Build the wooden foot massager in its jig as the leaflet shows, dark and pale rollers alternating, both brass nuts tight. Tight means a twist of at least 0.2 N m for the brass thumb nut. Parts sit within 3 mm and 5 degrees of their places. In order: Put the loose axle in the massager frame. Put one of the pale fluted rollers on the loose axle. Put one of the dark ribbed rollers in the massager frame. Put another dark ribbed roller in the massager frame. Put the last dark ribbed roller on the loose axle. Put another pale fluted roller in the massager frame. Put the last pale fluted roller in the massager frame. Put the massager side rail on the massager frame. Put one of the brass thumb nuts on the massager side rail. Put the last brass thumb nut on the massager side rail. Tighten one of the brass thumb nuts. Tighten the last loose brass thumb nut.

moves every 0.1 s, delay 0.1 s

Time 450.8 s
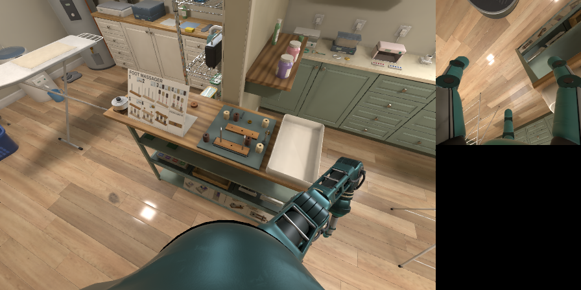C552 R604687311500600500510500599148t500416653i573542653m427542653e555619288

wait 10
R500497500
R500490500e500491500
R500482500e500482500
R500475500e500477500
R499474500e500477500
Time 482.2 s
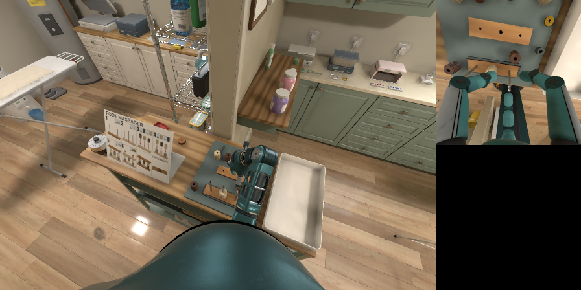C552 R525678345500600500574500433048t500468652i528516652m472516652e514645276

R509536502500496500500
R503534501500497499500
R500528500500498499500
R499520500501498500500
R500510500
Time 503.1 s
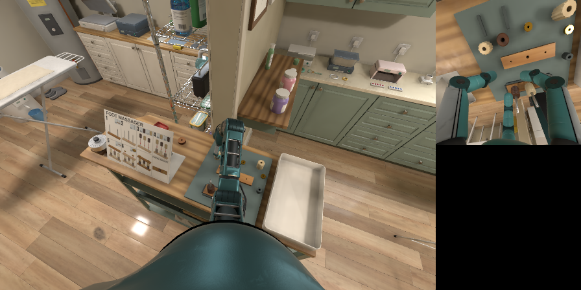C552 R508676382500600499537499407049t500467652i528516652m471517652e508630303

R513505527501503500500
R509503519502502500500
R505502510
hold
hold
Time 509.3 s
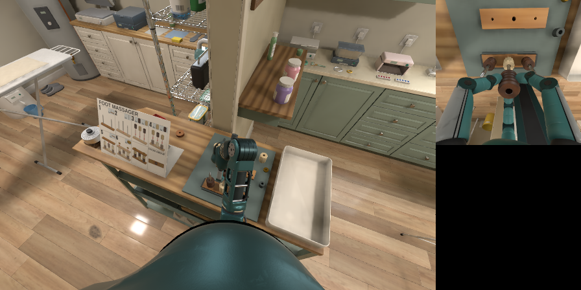C552 R505660339500600500562500421030t500478652i521512652m479512652e507646276

hold
hold
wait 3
R500502500
R500504500
R500506500
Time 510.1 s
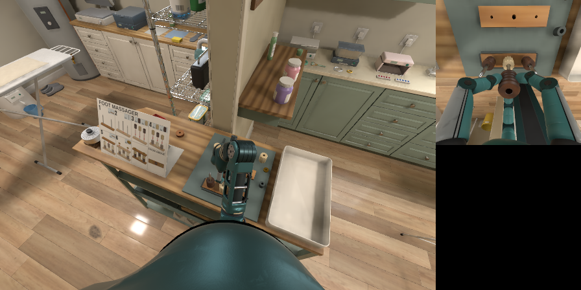C552 R505661339500600500562500421030t500478652i521512652m479512652e507646275

R500506500
hold
hold
hold
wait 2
R500520500
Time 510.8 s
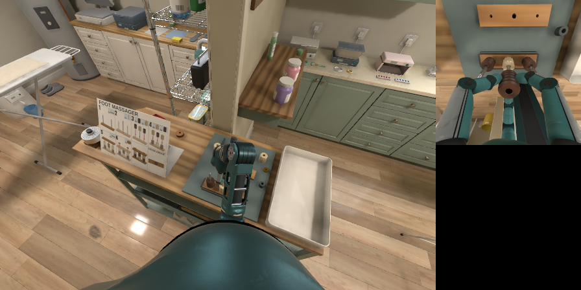C552 R505663339500600500562500421030t500478652i521512652m479512652e507646274

R500539500
R500541499
R500528499
R500515500
hold
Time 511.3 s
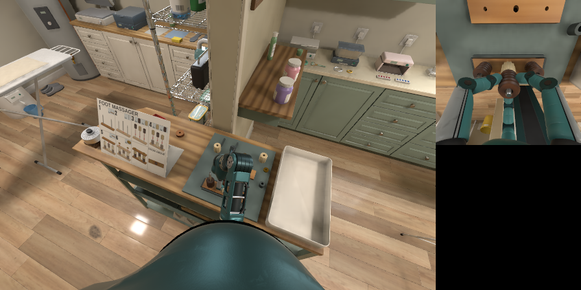C552 R505678339500600500562499421030t500478652i521512652m479512652e505649267

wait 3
Rt500512495i485492493m515491493
R500500500500501500500t500499500i499500500m501500500
Ri501500500m499500500
R500499500500501500500t500499500i501501500m499501500
R500493500500501500500t500499500i501501500m499501500
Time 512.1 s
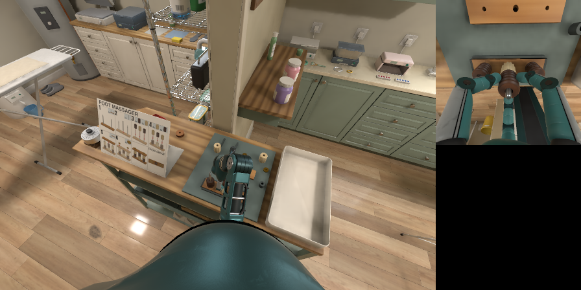C552 R505677339500600500561500421035t500476652i523513652m477513652e505649267

R500485500500502500500t500498500i502501500m498501500
R500474501500503500500t500492500i506503500m494503500
R502468502500505500500
R507466505500507500500i504502500m496502500
R513470510500509500500
